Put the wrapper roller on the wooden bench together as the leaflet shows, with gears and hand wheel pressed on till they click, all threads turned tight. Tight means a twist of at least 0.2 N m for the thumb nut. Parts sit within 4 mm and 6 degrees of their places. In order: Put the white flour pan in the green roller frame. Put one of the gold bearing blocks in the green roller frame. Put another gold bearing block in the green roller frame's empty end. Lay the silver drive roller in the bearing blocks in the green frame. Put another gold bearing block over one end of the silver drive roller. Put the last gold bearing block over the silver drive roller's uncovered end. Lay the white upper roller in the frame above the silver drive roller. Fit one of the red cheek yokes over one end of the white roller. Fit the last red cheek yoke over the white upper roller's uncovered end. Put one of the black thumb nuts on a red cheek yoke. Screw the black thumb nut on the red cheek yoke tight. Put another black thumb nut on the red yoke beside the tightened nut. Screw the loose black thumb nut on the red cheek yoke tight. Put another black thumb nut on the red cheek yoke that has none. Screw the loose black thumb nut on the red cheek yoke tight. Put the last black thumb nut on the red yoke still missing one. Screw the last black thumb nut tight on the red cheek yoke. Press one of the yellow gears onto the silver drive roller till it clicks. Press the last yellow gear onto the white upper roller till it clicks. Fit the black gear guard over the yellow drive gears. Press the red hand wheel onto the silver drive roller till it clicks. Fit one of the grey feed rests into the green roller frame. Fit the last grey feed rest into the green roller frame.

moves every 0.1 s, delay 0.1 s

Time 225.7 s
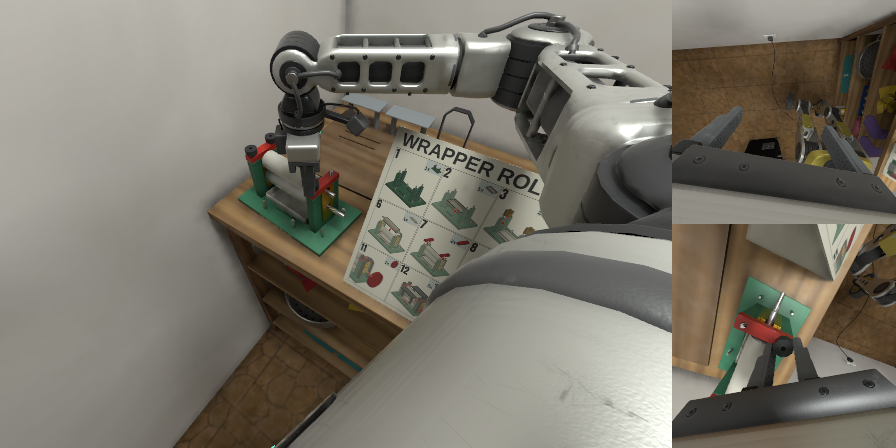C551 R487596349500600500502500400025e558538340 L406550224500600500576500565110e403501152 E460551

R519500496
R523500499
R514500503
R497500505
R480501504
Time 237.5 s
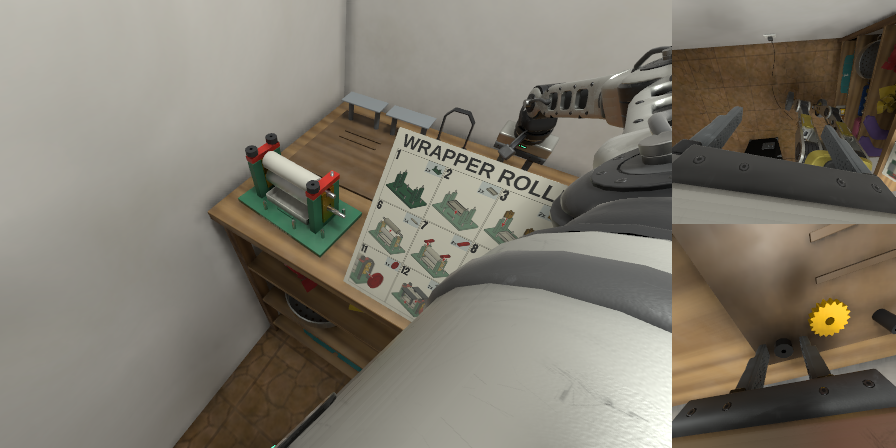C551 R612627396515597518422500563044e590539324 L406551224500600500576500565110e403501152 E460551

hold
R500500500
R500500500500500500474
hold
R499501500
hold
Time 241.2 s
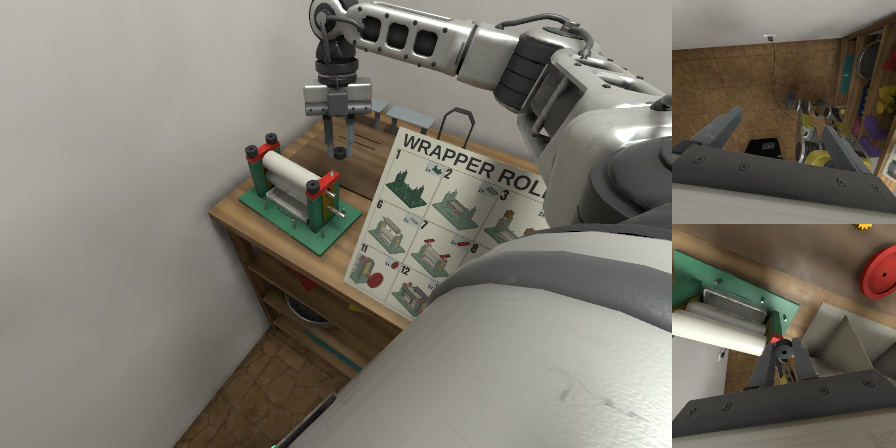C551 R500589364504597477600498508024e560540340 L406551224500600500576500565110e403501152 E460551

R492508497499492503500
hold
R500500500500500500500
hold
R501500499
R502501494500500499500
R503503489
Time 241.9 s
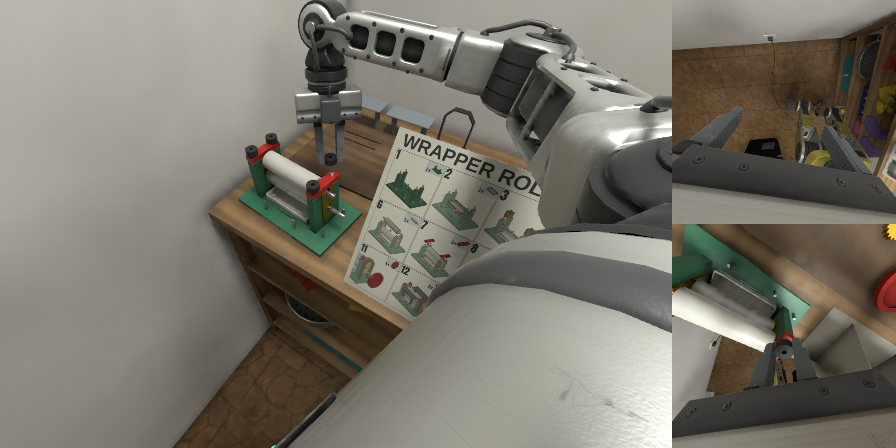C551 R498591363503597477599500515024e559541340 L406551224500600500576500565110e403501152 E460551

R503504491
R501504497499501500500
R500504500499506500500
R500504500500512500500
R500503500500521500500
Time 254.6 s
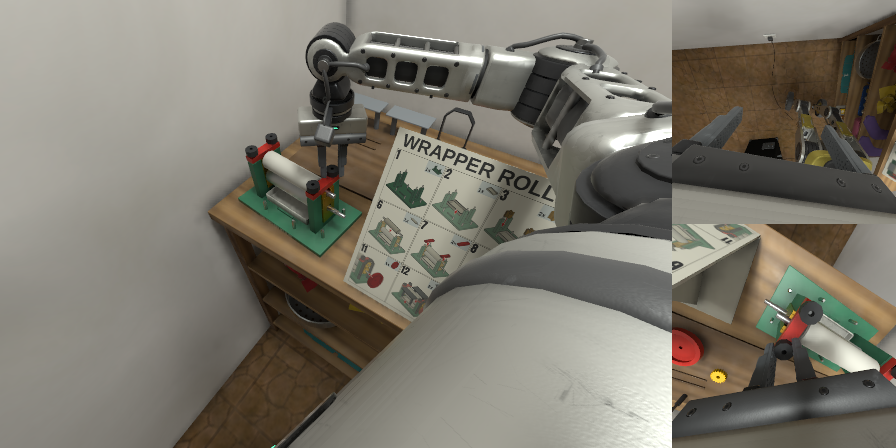C551 R498597360499600500400499505023e567543337 L406551224500600500576500565110e403501152 E460551

R500500501500543499500
R500500501500543500500
R500500501500543500500
R500500501500541500500
R500500501500526500500
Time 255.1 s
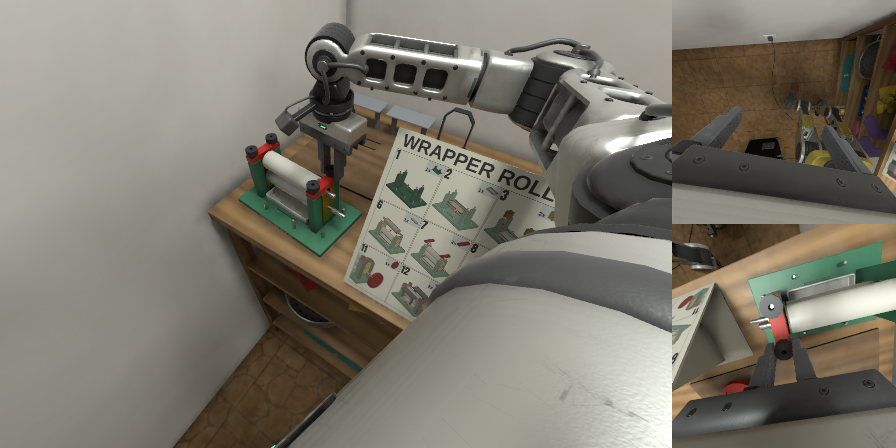C551 R499597360500600500434499575023e567544336 L406551224500600500576500565110e403501152 E460551

hold
hold
hold
R500500501500500500512
hold
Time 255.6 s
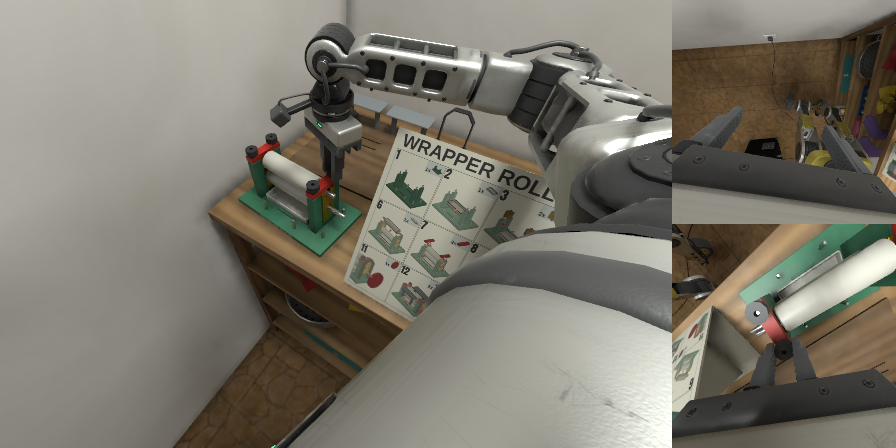C551 R499597360500600501446499584034e567544336 L406551224500600500576500565110e403501152 E460551

hold
hold
R500500499500489500500
R500500499500469500500
R500500500500454500500e500495501
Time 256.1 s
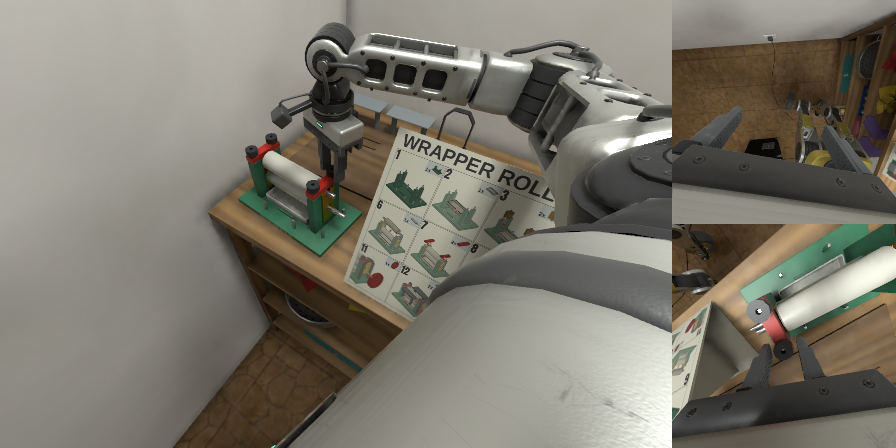C551 R499597360500600501430499571035e567544336 L406551224500600500576500565110e403501152 E460551

R500500500500450500500
R500500500500450500500
R500500500500450500500
R500500500500449500500
R500500500500449500500
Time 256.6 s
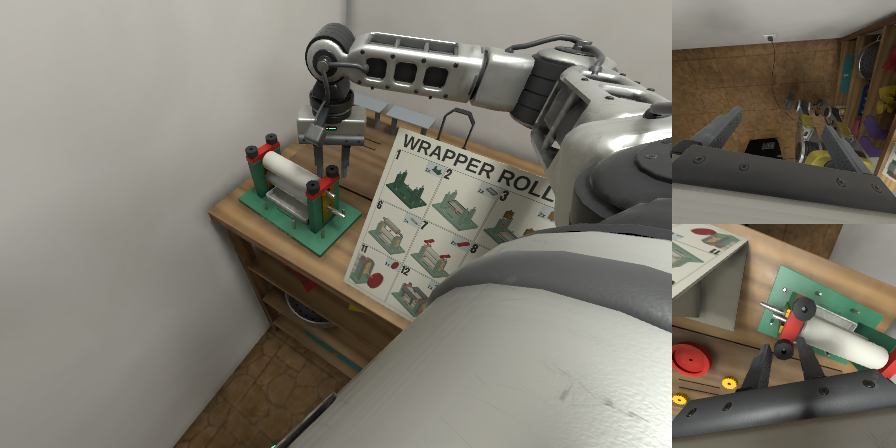C551 R498597360499600500401499485035e567543337 L406551224500600500576500565110e403501152 E460551

R500500500500450500500
R500500500500450500500
R500500500500461500500
R500500500500481500500
R500500500500495500500
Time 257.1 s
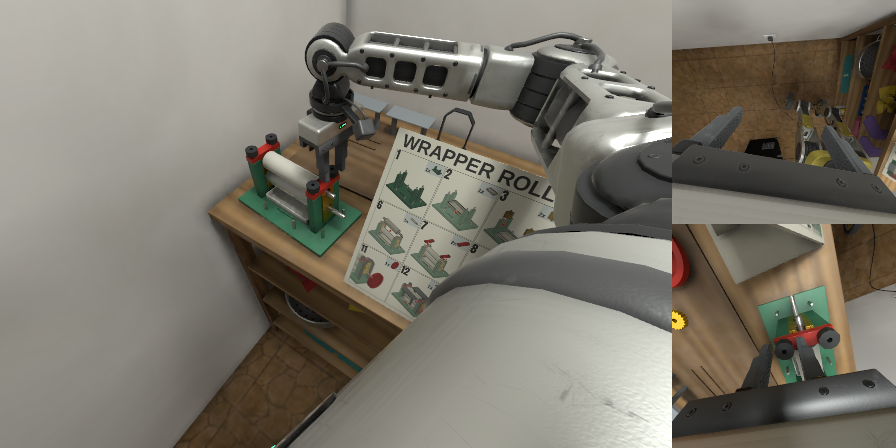C551 R499597360500600500436499423035e567542337 L406551224500600500576500565110e403501152 E460551

hold
hold
R500500500500500500482
hold
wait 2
R500500500500510500500
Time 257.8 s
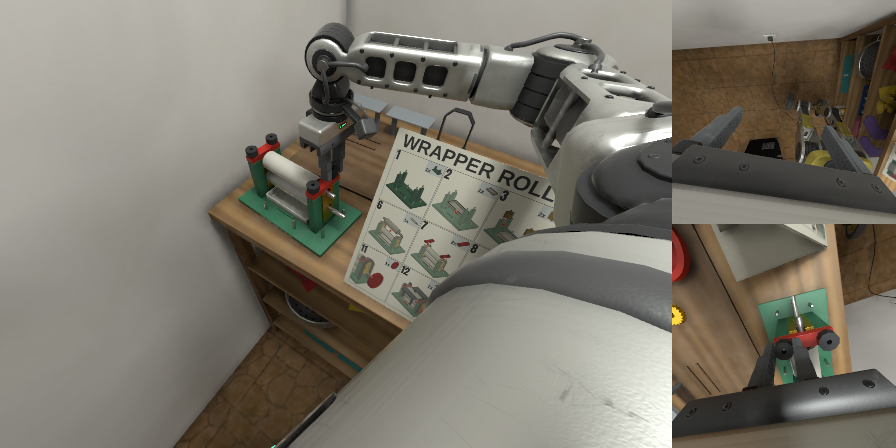C551 R498597360500600499437499422024e567543337 L406551224500600500576500565110e403501152 E460551

R500500500500526500500
R500500500500538500490
R500500500500541500500e501498500
R500500500500542500500
R500500500500542500500
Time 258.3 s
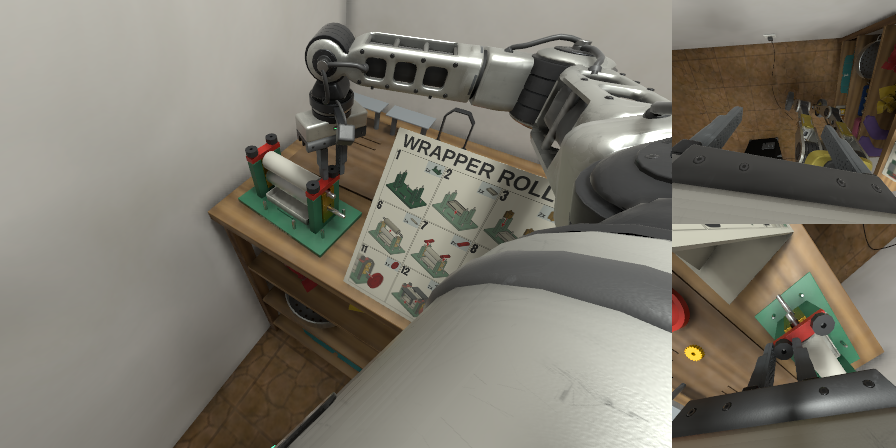C551 R498597360499600500405499468024e567542337 L406551224500600500576500565110e403501152 E460551

R500500500500542500500
R500500500500542500500
R500500500500542500500
R500500500500542500500
R500500500500542500500
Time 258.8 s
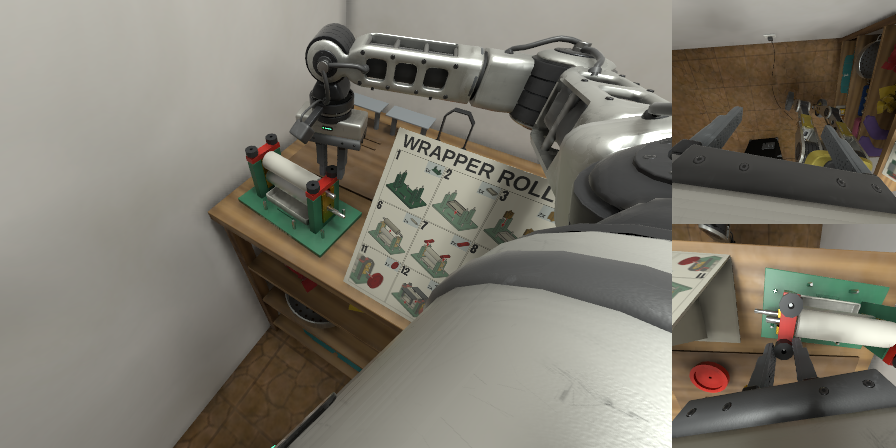C551 R499597360499600500411499545024e567544336 L406551224500600500576500565110e403501152 E460551

R500500500500542500500
R500500500500533500500
R500500501500517500500
hold
hold
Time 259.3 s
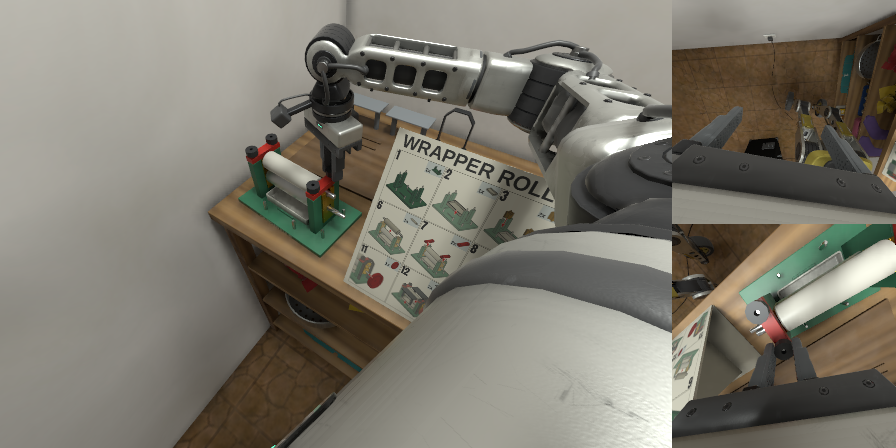C551 R499597360500600500446500584023e567545336 L406551224500600500576500565110e403501152 E460551

R499500500500499500512
hold
hold
hold
R500500500500496500500
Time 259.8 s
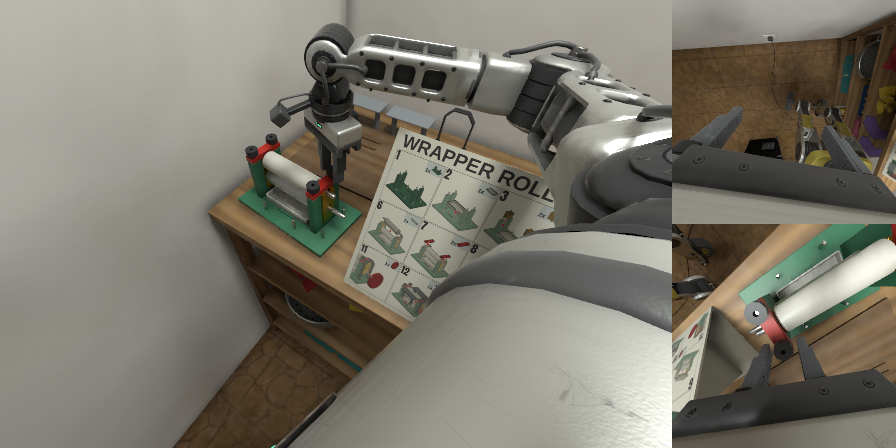C551 R498597360500600500446500584035e567545336 L406551224500600500576500565110e403501152 E460551

R500500500500477500500
R500500500500456500500
R500499500500446500500
R500500500500444500500
R500500500500444500500e501494501
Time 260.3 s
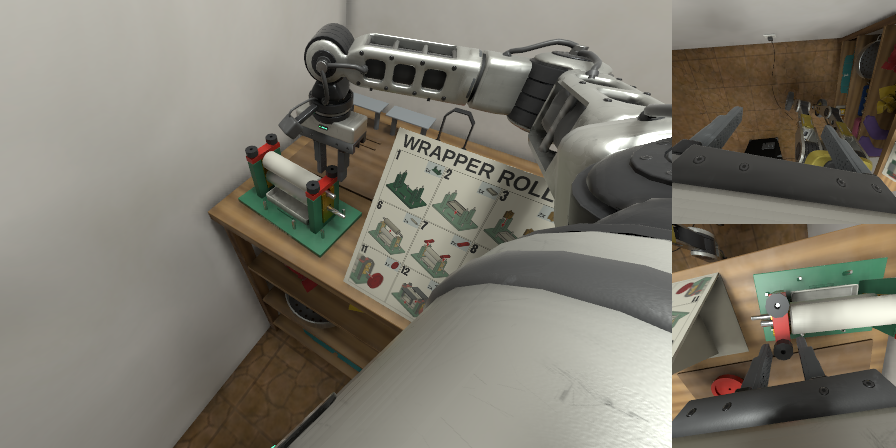C551 R498597360500600500406500534035e567544337 L406551224500600500576500565110e403501152 E460551

R501500500500444500500
R501500500500444500500
R500500500500444500500
R500500500500444500500
R500500500500444500500
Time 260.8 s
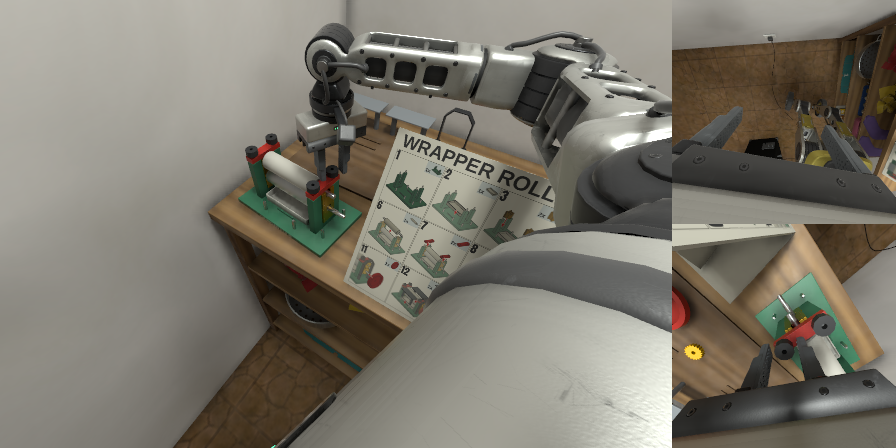C551 R498597360500600500423500436035e567542337 L406551224500600500576500565110e403501152 E460551

R500500500500444500500
R500500500500444500500
R500500500500444500500
R500500500500444500500
R500500500499444500500
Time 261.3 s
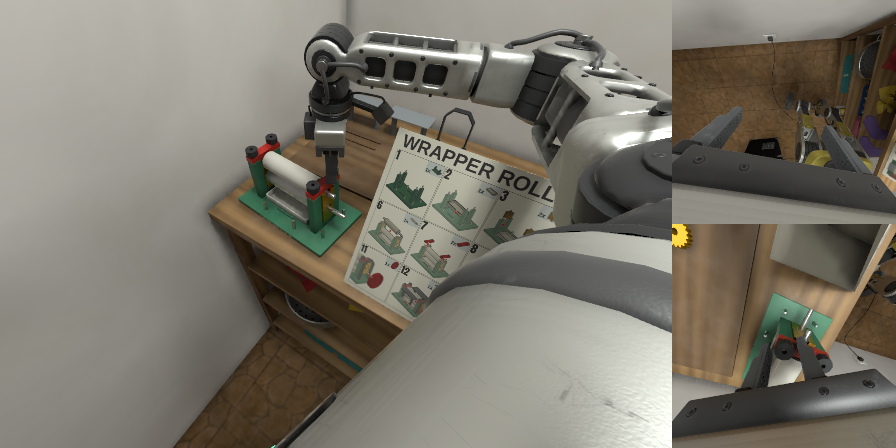C551 R499597360500600500517500401035e567542337 L406551224500600500576500565110e403501152 E460551

R500500500499444500500
R500500500500444500500
R500500500500447500500
R500500500500467500500e500495501
R500500500500488500500
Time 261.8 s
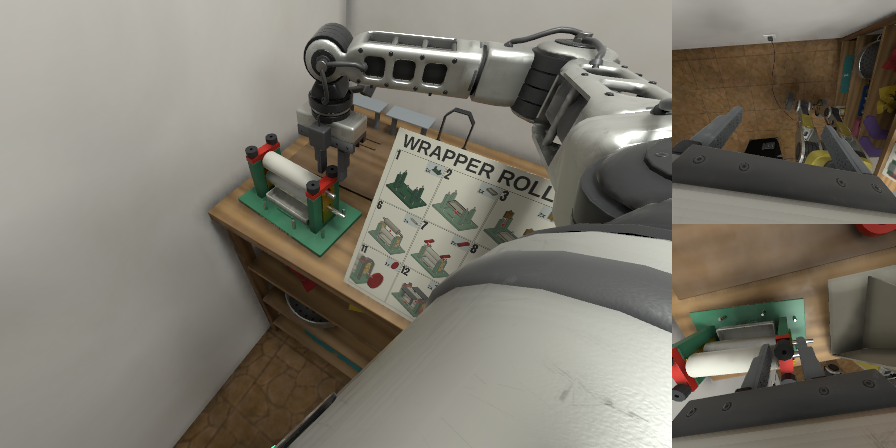C551 R499597360501600499592499460035e567540337 L406551224500600500576500565110e403501152 E460551

hold
hold
R500500500500501500481
hold
R500500500500500500500
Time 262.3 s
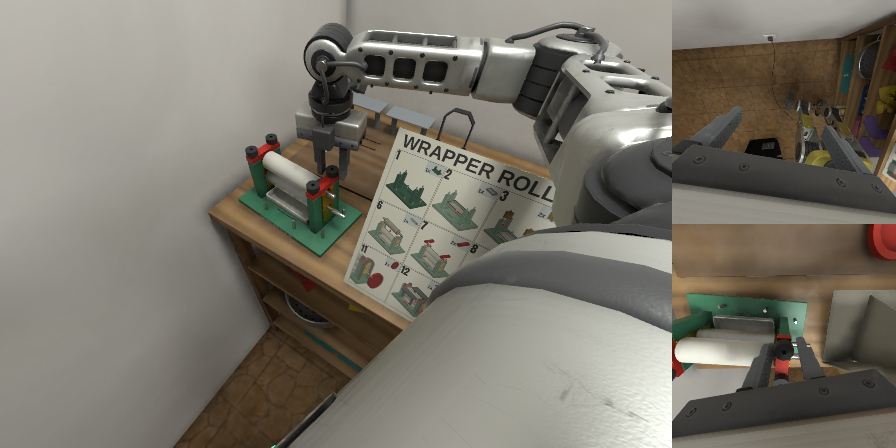C551 R499597360501600500593499464023e567540337 L406551224500600500576500565110e403501152 E460551

hold
R500500500500503500492
R500500500500519500500
R500500500500535500500
R500500500500533500500
R500500500500497500500
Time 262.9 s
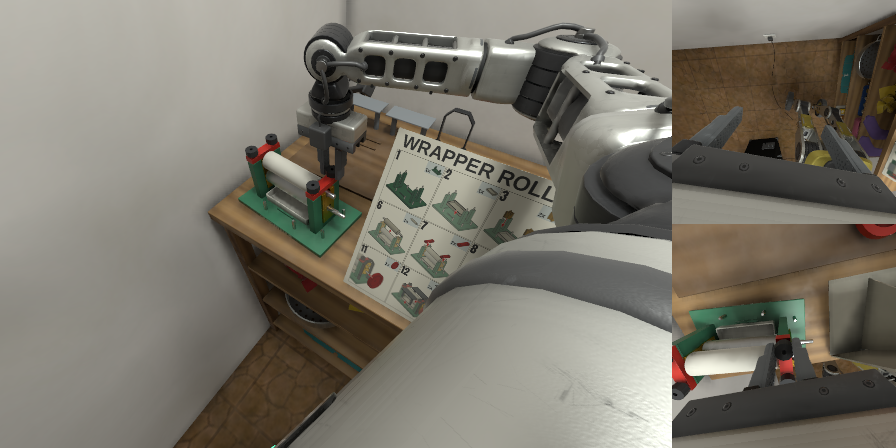C551 R499597360500600500578499437023e567541337 L406551224500600500576500565110e403501152 E460551

hold
hold
hold
hold
R500500500500504500500
R500500500500510500500
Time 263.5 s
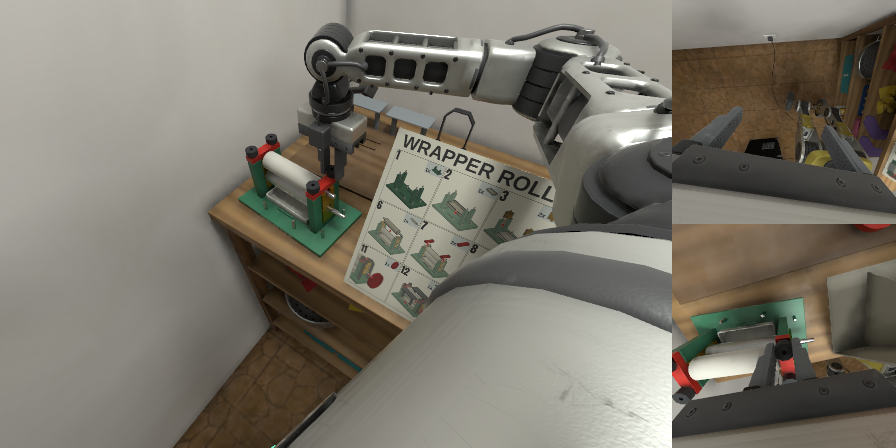C551 R499597360500600500582500443023e567541337 L406551224500600500576500565110e403501152 E460551

R500500500500514500500
R500500500500515500500
R500500500500511500500
hold
hold
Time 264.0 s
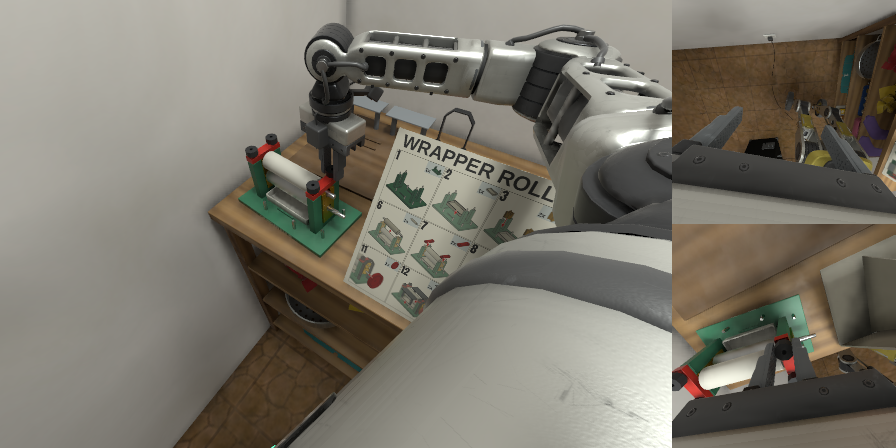C551 R499597360500600500571500430023e567541337 L406551224500600500576500565110e403501152 E460551

R500500500500500500513
R500500500500498500500
hold
R500499500
R500493500500500500500
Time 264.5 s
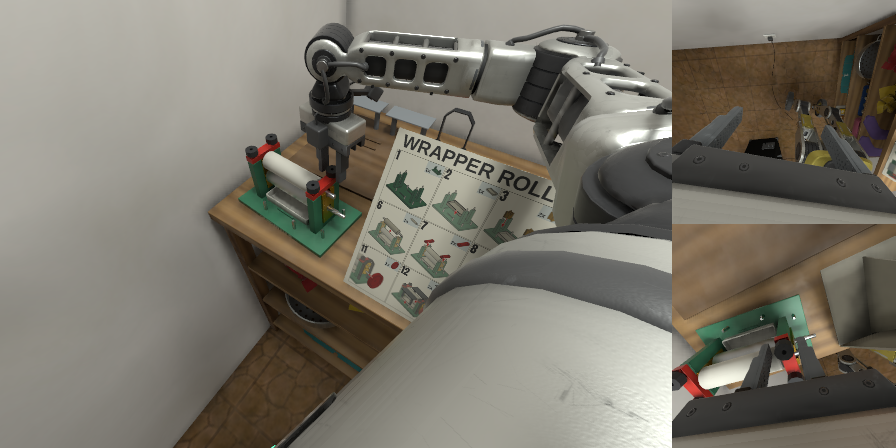C551 R499597360500600500572500431036e567541337 L406551224500600500576500565110e403501152 E460551

R500487500
R500485500
R500487499
R499492500
R500497500
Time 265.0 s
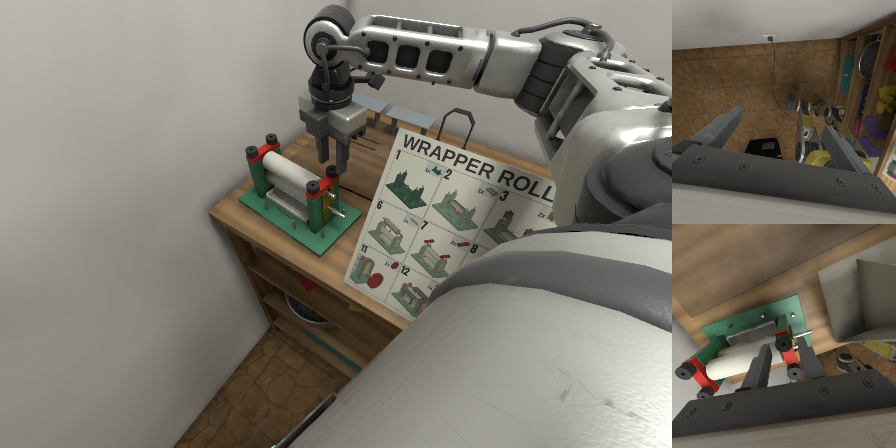C551 R499591360500600500572500431036e567539337 L406551224500600500576500565110e403501152 E460551

hold
hold
hold
Re500493501
Re500485502
Re500482502
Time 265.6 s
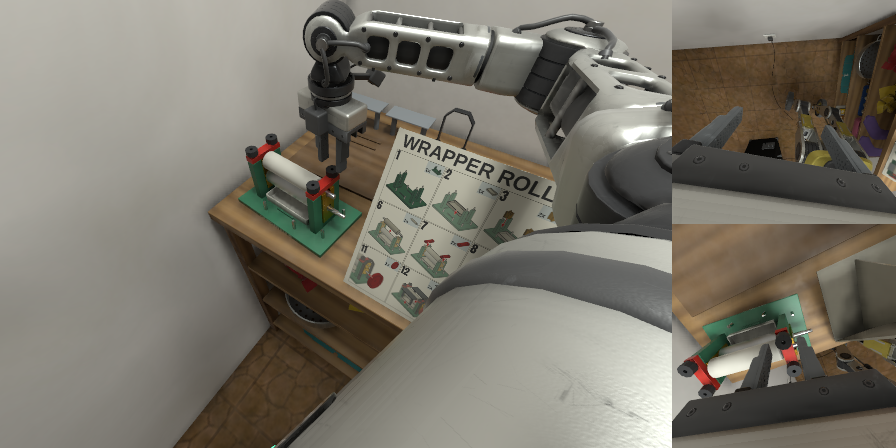C551 R499590360500600500572500431036e567536338 L406551224500600500576500565110e403501152 E460551

Re501485501
Re500486501
Re499483502
Re497483501
Re497484501 Le500500501
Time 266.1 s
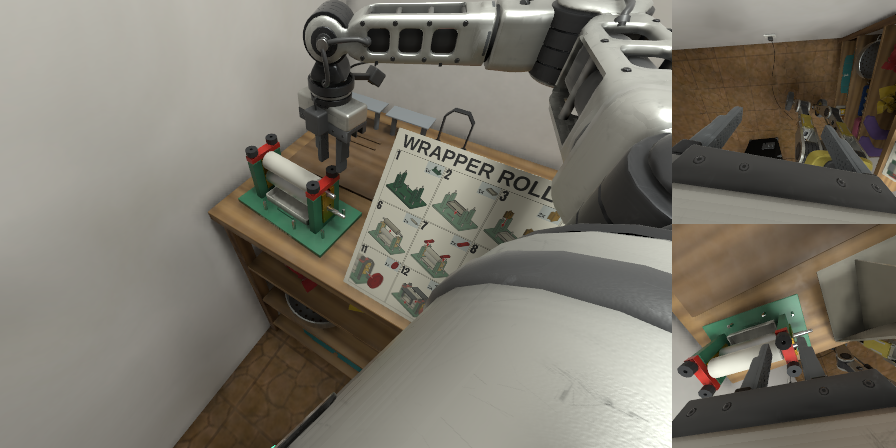C551 R499590360500600500572500431036e567528338 L406551224500600500576500565110e403501152 E460551

Re498483500
Re497483500
hold
hold
hold
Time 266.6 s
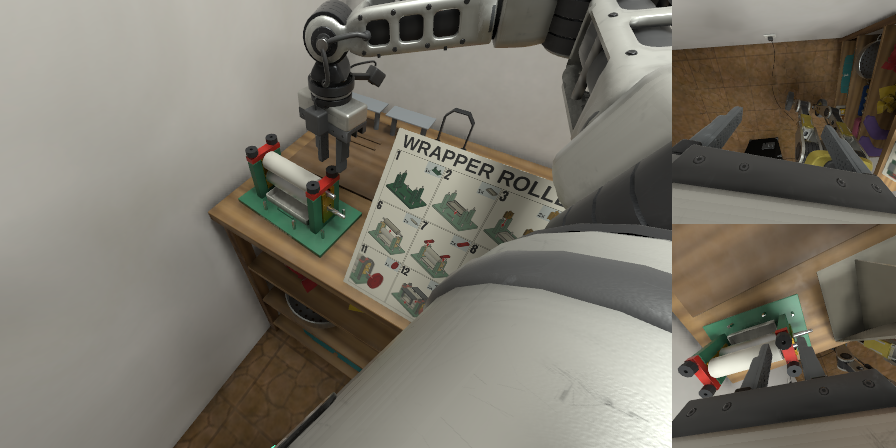C551 R499590360500600500572500431036e566521338 L406551224500600500576500565110e403501152 E460551

hold
R500500494506508499500
R499501487513518499500e501495499
R499501480519526500500
R499500476523531501500
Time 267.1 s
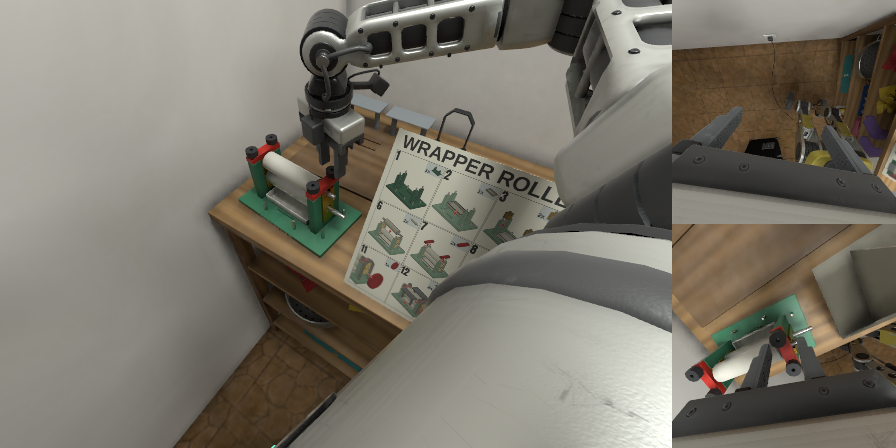C551 R498591355503599516555512417036e567520338 L406551224500600500576500565110e403502152 E460551

R499501475525533504500
R499501474526533507500
R499510474526532510500
R499526475527530512500
R499541480521523512500
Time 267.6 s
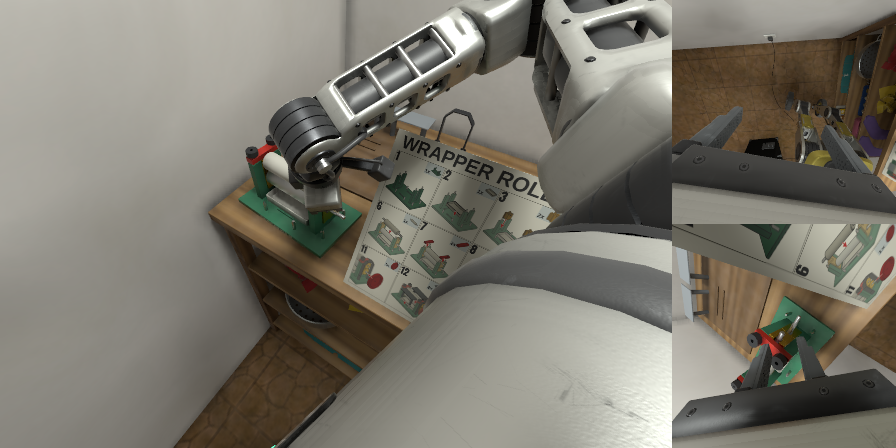C551 R498596341512581557498557418036e550525342 L406551224500600500576500565110e403502152 E460551

R499549489512512508500
R500547496505505503500
R500537499501501501500
R500523500
R500510500
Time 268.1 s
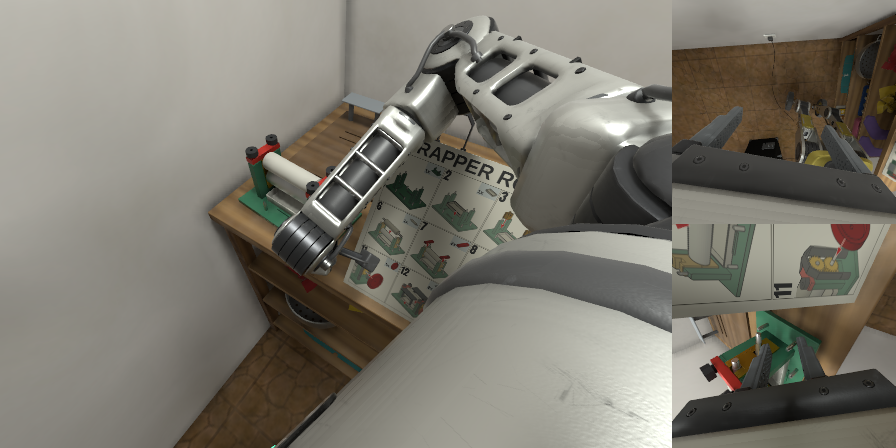C551 R498617338513575564485566426036e539540342 L406551224500600500576500565110e403502152 E460551

hold
hold
R500503504500500500464
R500507507
R501510509
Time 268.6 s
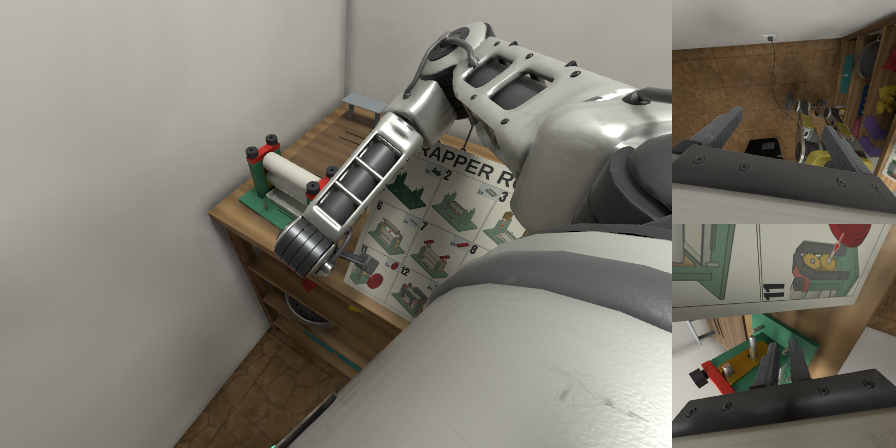C551 R498619339513575564485566426000e539541342 L406551224500600500576500565110e403502152 E460551

R500511510
R500510510
R499508508
R495504504
R490501501500501500500
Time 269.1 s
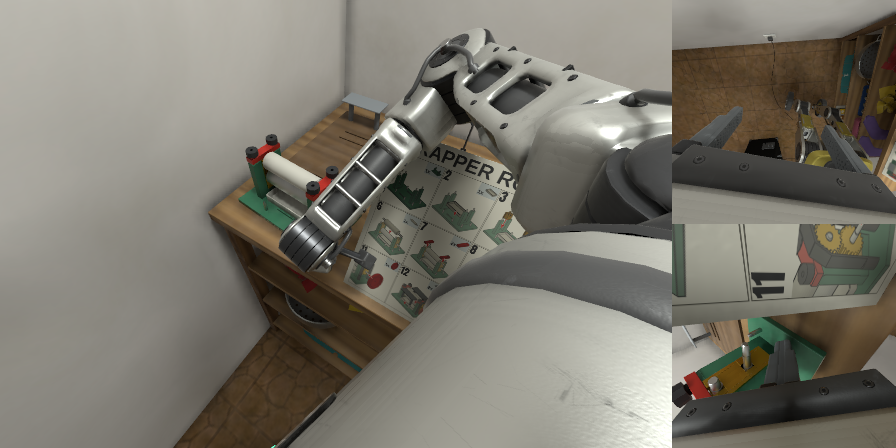C551 R497624344513575564485566426000e539542341 L406551224500600500576500565110e403502152 E460551

R488500499500503500500
R483499499500503501500
R478499498500503502500
R473498499500504504500
R467497499501503505500 L497501500
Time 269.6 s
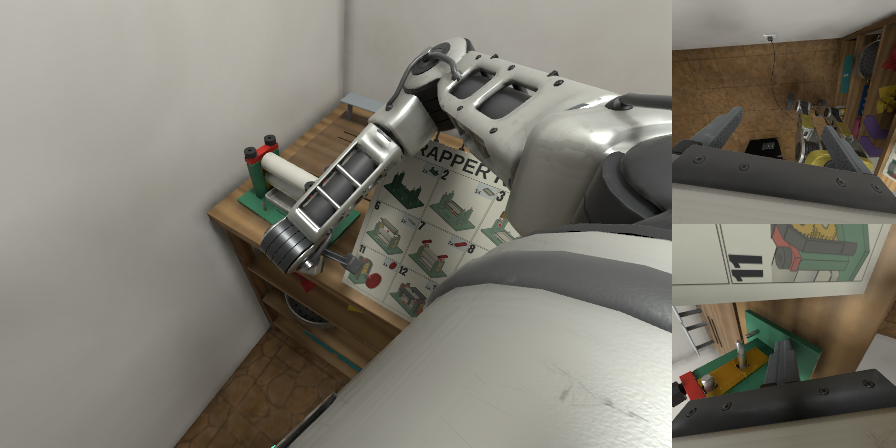C551 R495625342524575562480566428000e532545341 L406551224499600500576500565110e402502152 E460551

R465497501501502505500e478500497
R471497503502503504500
R475497504502503505500
R477497507502504504500
R476497508502504504500 L499501502
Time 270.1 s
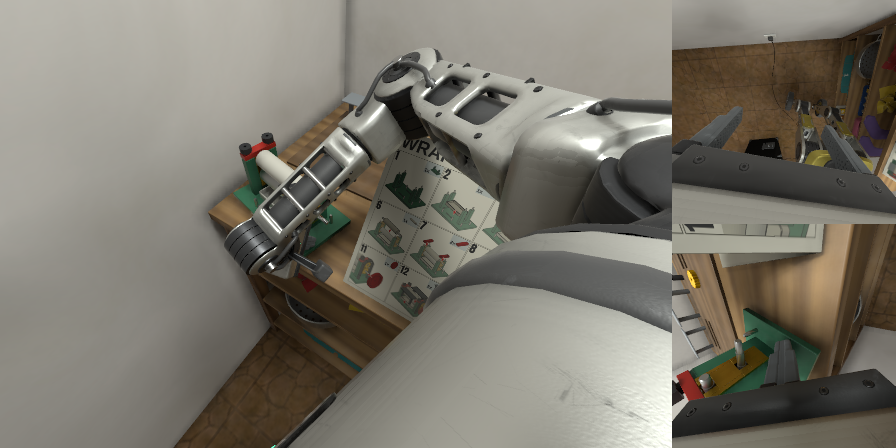C551 R487625340530576558472565430000e524546339 L405551224499600500576500564110e402502152 E460551

R472497508502503505500
R471497508503501506500
hold
R487497507
hold
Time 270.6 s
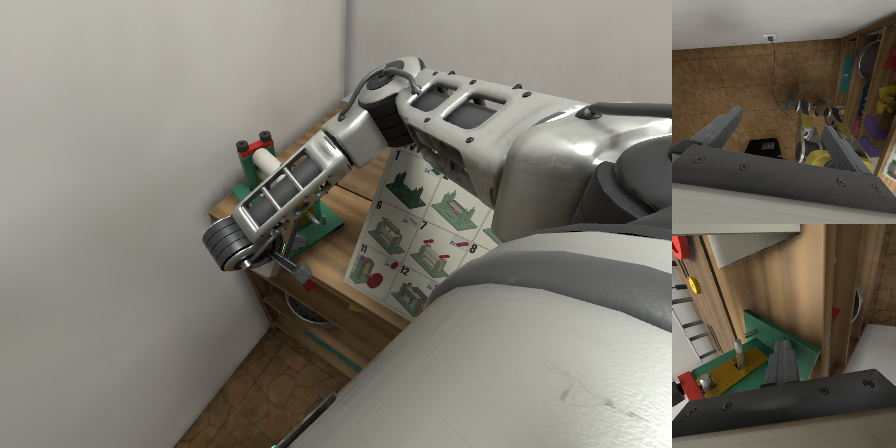C551 R482625340533576557467565432000e520548337 L406551224499600500576500565110e402502152 E460551

hold
R493498504501499502500
R499498500500500501500
R501493494
R501486488
R498479482
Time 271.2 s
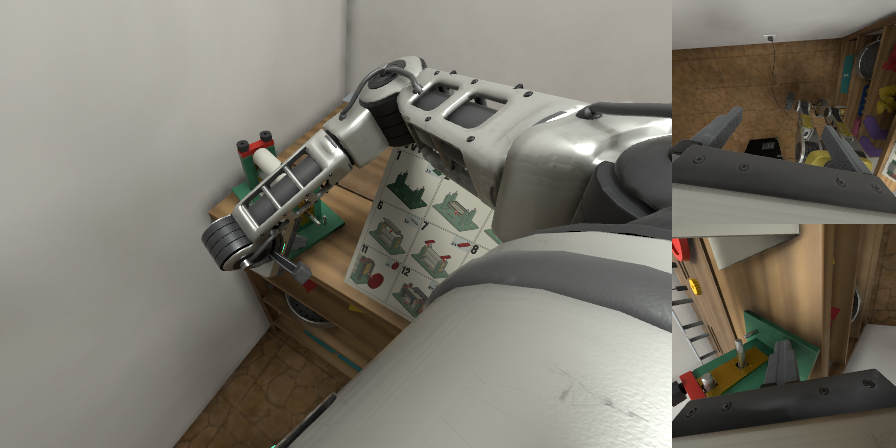C551 R483623338533576556466565432000e521546337 L406551224500600500576500564110e403501152 E460551

R494475479500500500500e487487499
R492475480e481480498
R493478483500500499500e483480498
R496487490e489488498
hold
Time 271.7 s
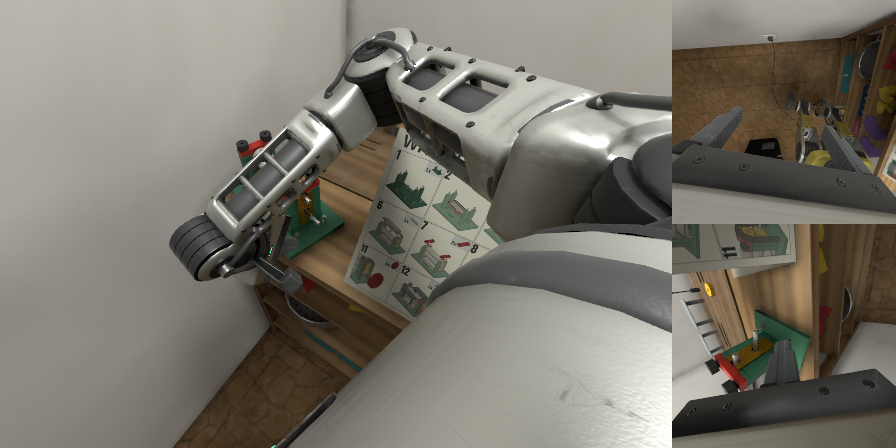C551 R480610328533576556467565432000e514538337 L406551224500600500576500565110e403501152 E460551

hold
R500500500
R500498500500500500540
R502487502500501501540e500482502
R506474507501504501540e500464503
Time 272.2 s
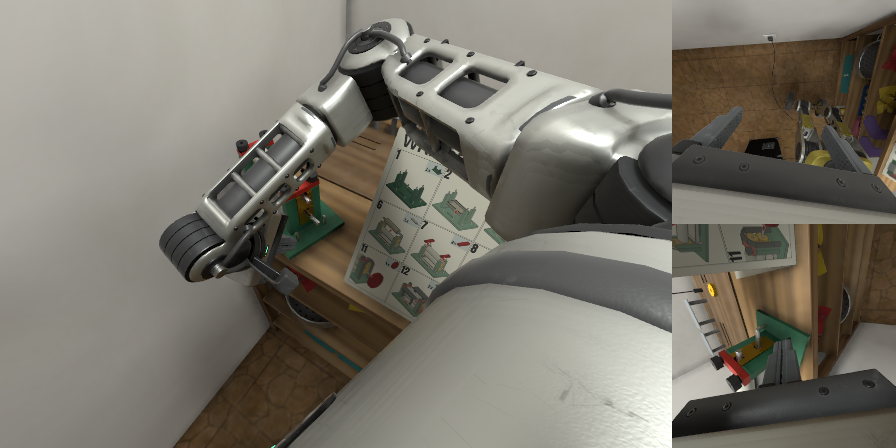C551 R480607328533576556466565432031e514535337 L406551224500600500576500565110e403501152 E460551

R514464516503508503531e514461506
R522459525504513505500e530464509
R531460532506517507500e540462508
R536464537507520507500e544469505
R539469538508522507500e551480504
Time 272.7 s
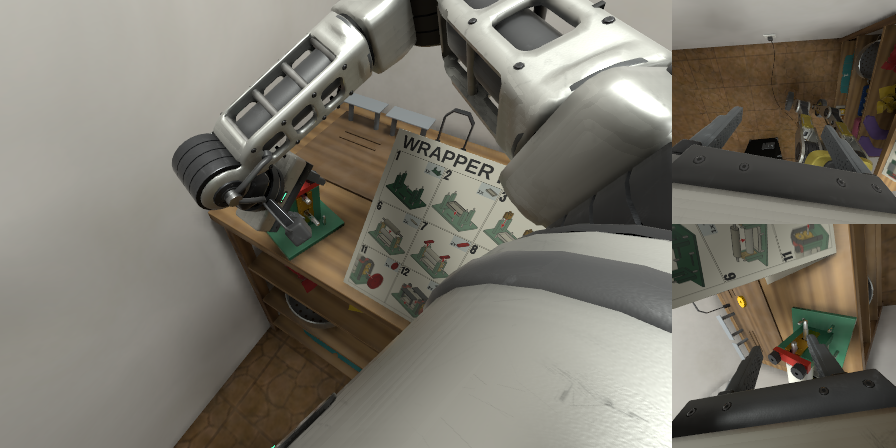C551 R493588342539575554444566450062e530515341 L406551224500600500576500565110e403502152 E460551

R541471538509523507500e551487501
R543474538510523507500e551492498
R545476538511523507500e550496495
R548480537512523507500e548499492
R549483537513523507500
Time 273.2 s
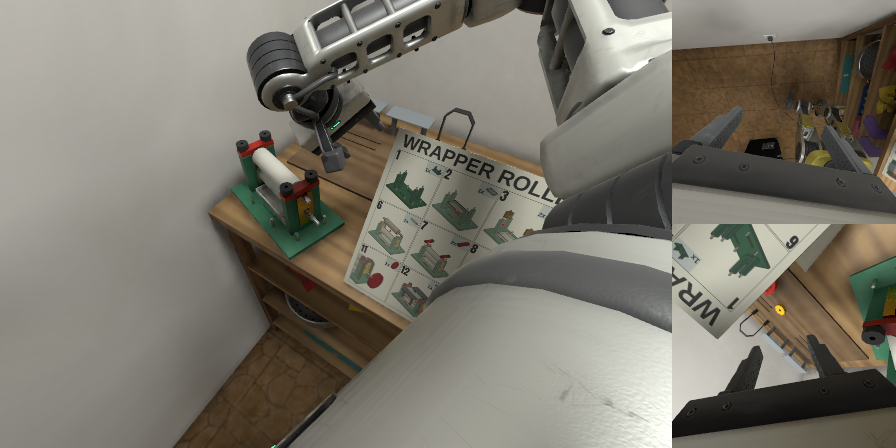C551 R517574363551572547421561491062e558511339 L406551224500600500576500565110e403501152 E460551

R551487536514524507500
R553490534514524506500
R554494532515524506500
R555498530516523506500
R556502529516523505500
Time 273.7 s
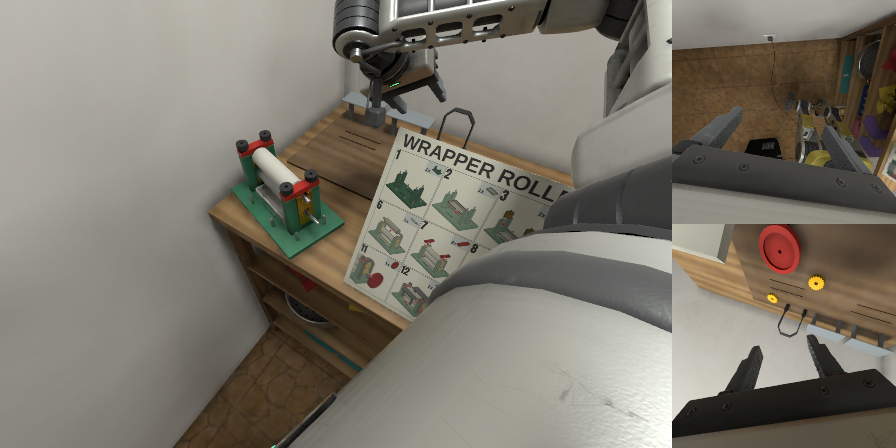C551 R546569381562567540422546542062e578518332 L406551224500600500576500565110e403501152 E460551

R556506527516522505500
R556511525517522504500
R557514523517521504500
R556518521517520503500
R554523519517519503500
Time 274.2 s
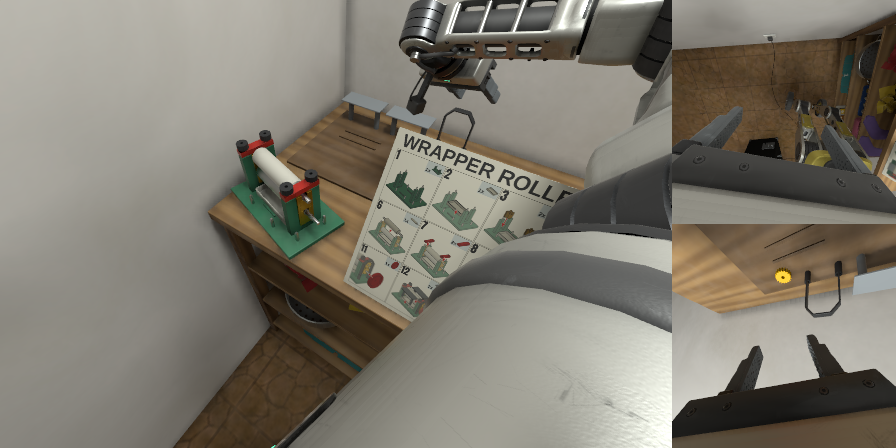C551 R577576394572562532445521581062e588525327 L406551224500600500576500565110e403501152 E460551

R549532516516517502500
R542542513514514502500
R528552510510509501500
R516558506506505501500e481516513 Le500499500
R506558503e479522513
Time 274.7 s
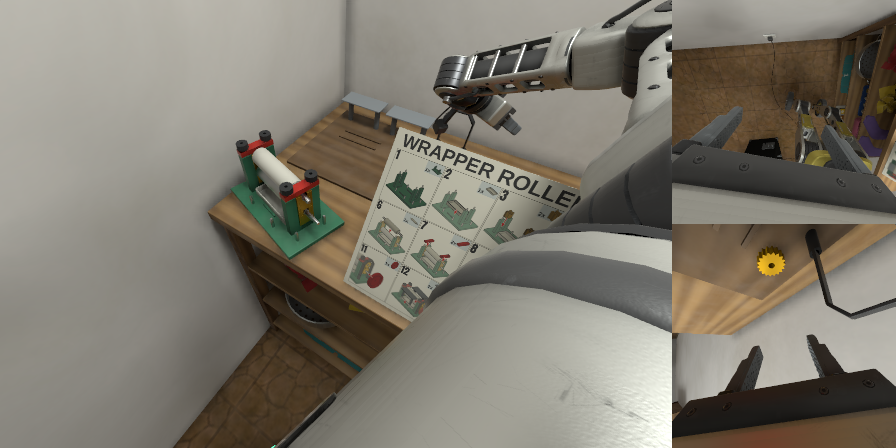C551 R597599400577557528466500594062e583530330 L406551224500600500576500565110e403501152 E460551

R501555500e476521513
R497543500e478518511
R498530499
R499516499
hold
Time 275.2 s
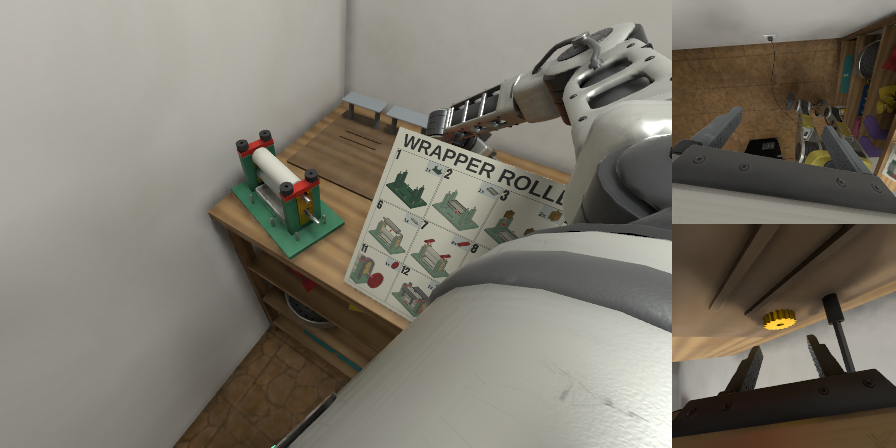C551 R598619400577557528466500594062e575538334 L406551224500600500576500564110e403501152 E460551

hold
hold
R499507501
R498514502
R498516502
R499513501
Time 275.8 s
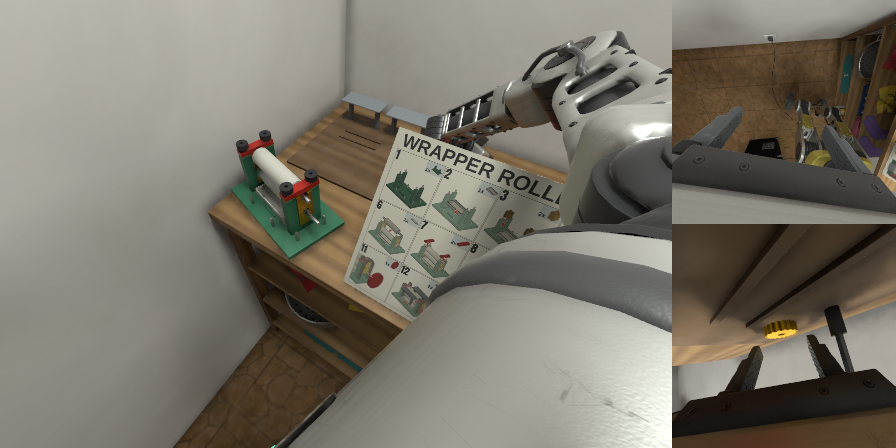C551 R597623400577557528466500594062e571542335 L406551224500600500576500565110e403501152 E460551

R500507500
hold
R500500500
hold
R500500500500500500460
R500500500500500500460
